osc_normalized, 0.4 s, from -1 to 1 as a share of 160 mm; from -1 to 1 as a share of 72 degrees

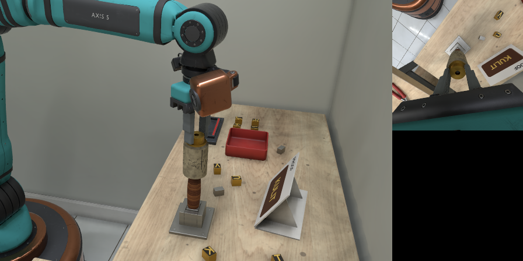R 635 -335 239, -1 0 -100, 81 59 0, 33. Camera 510 -1026 614, 16 87 -46, 99 -16 3

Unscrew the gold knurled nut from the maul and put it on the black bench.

[-0.001, 0.002, 0.002, -0.001, -0.001, 0.659, 0.58]
